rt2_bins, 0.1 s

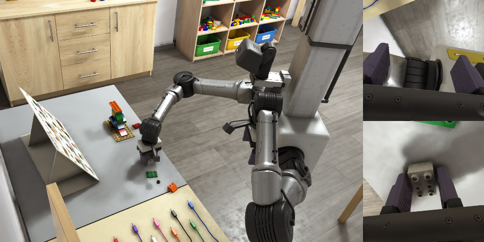R 518 -102 22, 0 0 -100, 87 50 0, 41. L 200 222 427, 1 1 -100, 1 -100 -1, 94. Base. Camera 526 1004 1182, -9 -76 -64, -99 2 11

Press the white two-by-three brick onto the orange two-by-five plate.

0 128 128 128 128 128 128 239 128 128 128 128 128 128 0 128 128 128
